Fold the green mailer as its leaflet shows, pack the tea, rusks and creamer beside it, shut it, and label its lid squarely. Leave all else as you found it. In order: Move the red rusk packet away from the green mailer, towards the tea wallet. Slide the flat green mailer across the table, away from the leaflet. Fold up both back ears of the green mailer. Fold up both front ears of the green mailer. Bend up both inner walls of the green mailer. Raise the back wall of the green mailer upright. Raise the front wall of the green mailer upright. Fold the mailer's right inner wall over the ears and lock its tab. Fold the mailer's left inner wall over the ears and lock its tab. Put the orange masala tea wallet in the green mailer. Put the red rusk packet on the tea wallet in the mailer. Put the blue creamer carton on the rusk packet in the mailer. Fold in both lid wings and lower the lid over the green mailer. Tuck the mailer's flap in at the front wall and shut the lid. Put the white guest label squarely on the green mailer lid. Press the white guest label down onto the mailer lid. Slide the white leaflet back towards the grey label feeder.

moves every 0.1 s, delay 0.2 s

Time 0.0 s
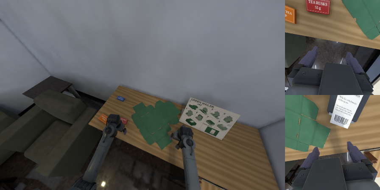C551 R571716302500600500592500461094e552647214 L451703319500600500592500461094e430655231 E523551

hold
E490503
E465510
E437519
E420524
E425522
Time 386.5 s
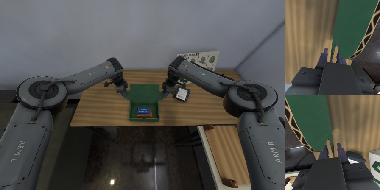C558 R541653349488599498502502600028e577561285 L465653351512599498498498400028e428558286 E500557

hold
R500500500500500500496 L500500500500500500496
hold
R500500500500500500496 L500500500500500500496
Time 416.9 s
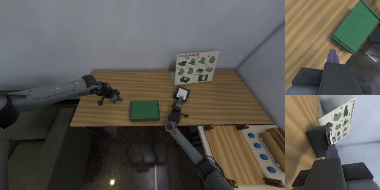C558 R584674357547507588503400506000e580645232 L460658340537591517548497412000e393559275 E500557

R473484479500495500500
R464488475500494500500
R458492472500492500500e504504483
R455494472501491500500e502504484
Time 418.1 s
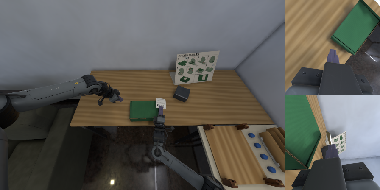C558 R529664325514508599501400507000e578650213 L459658340537591517548497412000e393559275 E500557

R454501481500492500500
R461502488501493500500
R472506500500494500500
R483508510
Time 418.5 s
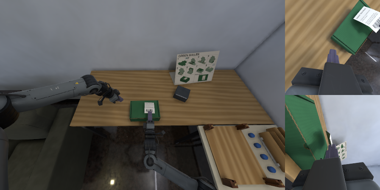C558 R509664317502507600500400507000e571652211 L459658340537591517548497412000e393559275 E500557

R493505510500498500500
hold
R501501500500500500500
R500500499
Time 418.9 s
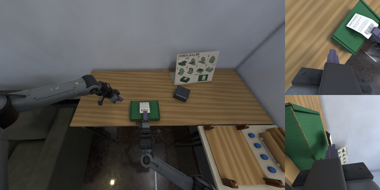C558 R504667320498507600500400507000e568652214 L459658340537591517548497412000e393559275 E500557

hold
hold
hold
R501504500 L517503502501505505500
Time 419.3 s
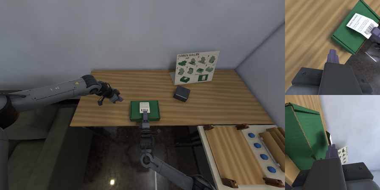C558 R504667320498507600500400507000e568652214 L460658340537591517548497412000e393559275 E500557

R500507499499500500500 L534506504502510510500
R502507500 L543507505502512512500
R502508499498501500500 L541507505502512512500e557496520
R500508499 L539506505502511512500
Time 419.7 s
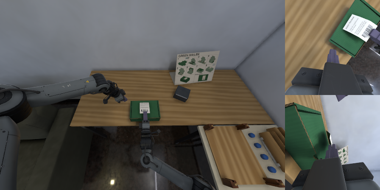C558 R504669320499508600500400508000e567652213 L472660341528595515537504407000e408558282 E500557

R499507499499500500500 L539506505502511512500e558506512
R500507499498500500500 L540507505502512512500e560511508
R501507499497500500500 L539507505502512512500
R500505500496500500500 L534509504502510511500e555515499
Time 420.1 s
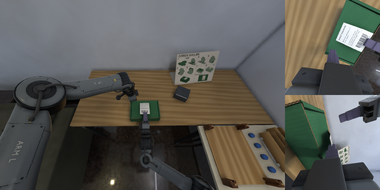C558 R504673320499511599500401511000e567652213 L489663344512598514518511402000e434560287 E500557

R500504500495500500500 L528512504501508509500e548520497
R499503500494500499500 L519517502501505506500e535523495
R499503500494500499500 L512521501501503503500e522524496
L505520500500502502500e513522495
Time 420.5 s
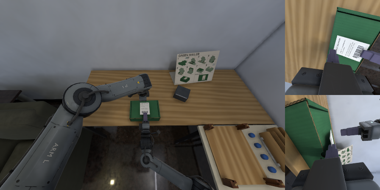C558 R504674320500518598499402518000e567652213 L502668345501599515504515401000e455567286 E500557

L501516500
L499513501
L499512501
L500508500
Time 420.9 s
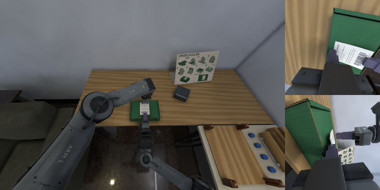C558 R504675320500521598499402521000e567652213 L503676345499599514502514401000e460575284 E500557

hold
hold
R500499500500500500514
R500497500
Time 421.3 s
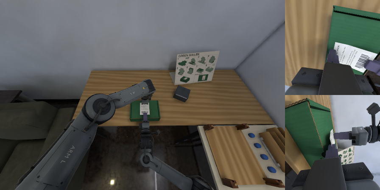C558 R504675320500521598499402521000e567652213 L503678345499599515502515401000e460576284 E500557

R500496500
R501497497
R501498488
R501499478
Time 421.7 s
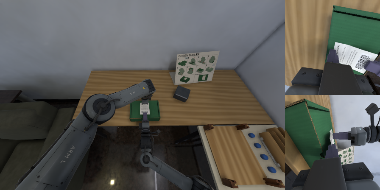C558 R504673320500521598500402521013e567652212 L503678345499599514502514401000e460576284 E500557

R500501474
R500505477499500500500
R501516485498500500500
R500526493498499500500
